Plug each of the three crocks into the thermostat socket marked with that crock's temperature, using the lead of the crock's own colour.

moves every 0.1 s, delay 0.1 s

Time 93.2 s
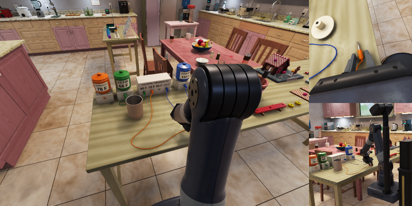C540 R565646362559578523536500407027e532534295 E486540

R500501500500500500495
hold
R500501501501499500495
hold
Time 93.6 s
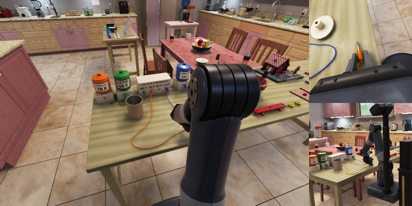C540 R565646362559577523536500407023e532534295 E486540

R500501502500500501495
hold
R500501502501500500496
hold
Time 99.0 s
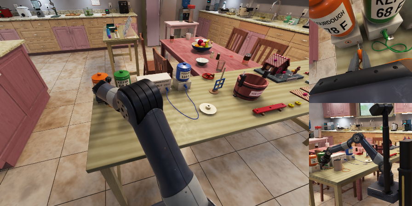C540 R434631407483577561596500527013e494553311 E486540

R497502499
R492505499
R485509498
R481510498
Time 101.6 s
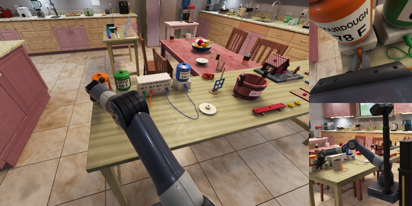C540 R421637417484578560596499527012e484568320 E486540

hold
hold
R498500511
R498500512
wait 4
R499500508
R500499504502500501500
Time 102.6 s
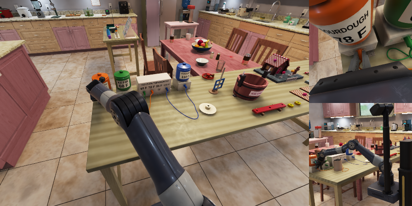C540 R421637418483578560596500527012e484568321 E486540

R501499501
R502499499
R502499498501500500500
hold
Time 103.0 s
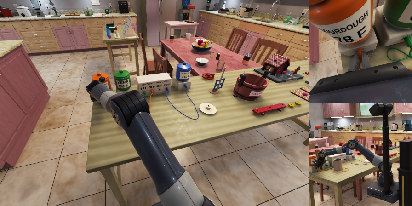C540 R421637417483578560596500528012e485567319 E486540

hold
R502499498500500500515
hold
hold
hold
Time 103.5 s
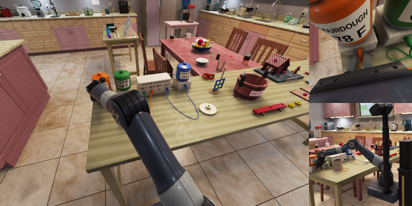C540 R422637416483578560596500528027e485567319 E486540

hold
hold
R501495499
R502491497
R503485494500500500503
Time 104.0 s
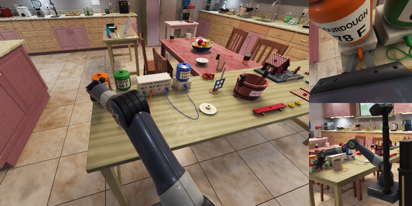C540 R422636416483578561596500528027e485566319 E486540

R504481490500500500511
R505476485
R506474480500500500516
R507473476
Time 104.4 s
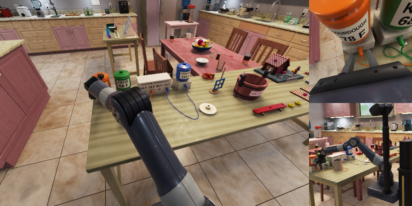C540 R423627411483578561596500528043e489558313 E486540

R508474473500500500519
R508477475
R507480478500501500507
R506486484
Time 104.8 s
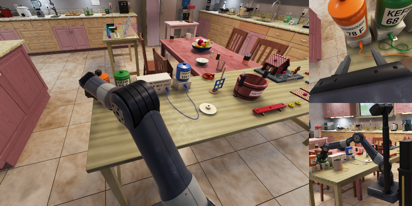C540 R426617401483577561596500528070e493549305 E486540

R504491490500500500500
R502496496
hold
hold
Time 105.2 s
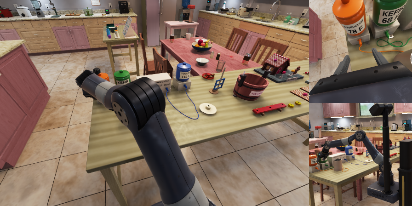C540 R427614397483578561596500527070e495547303 E486540

hold
hold
hold
hold
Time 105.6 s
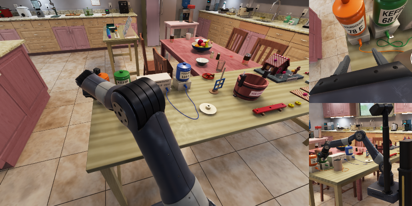C540 R427614397483578561596500527070e495547303 E486540

hold
hold
hold
hold
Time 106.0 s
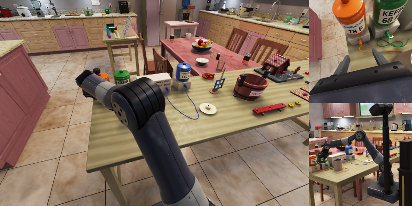C540 R427614397483578561596500527070e495547303 E486540

done
